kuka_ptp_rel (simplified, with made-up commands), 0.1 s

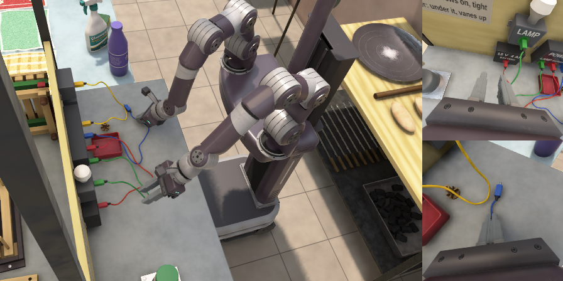R joints -28 22 54 88 94 -36 155, 446 -129 18, 43 -43 -79, -71 -70 0, 1. L joints 16 -14 63 87 90 12 78, 523 273 199, 71 -2 -71, -2 -100 1, 27. Torso joints 673. Base. Camera 669 806 1324, -29 -49 -82, -94 31 14

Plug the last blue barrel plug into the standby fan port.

R: PTP_REL {A1 -0.02, A2 0.06, A3 -0.07, A4 -0.01, A5 0.14, A6 -0.07, A7 -0.13}
R: GRIP(27.0)
L: PTP_REL {A1 -0.02, A2 -0.07, A3 0.03, A4 0.04, A5 0.02, A6 -0.02, A7 -0.01}
